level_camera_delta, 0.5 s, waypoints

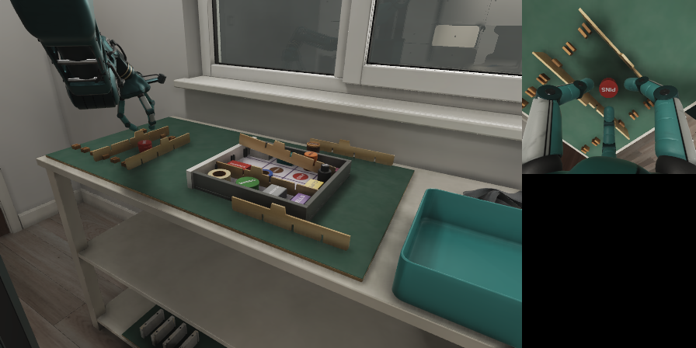R -359 307 994, 19 98 5, -24 10 -97, 54, tips 0 -35 152, 31 18 152, -30 18 152. Base. Camera 407, 0 43 90, 100 -1 0

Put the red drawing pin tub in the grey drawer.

R486503499500495500502t500499500i501501500m499501500 B500500500
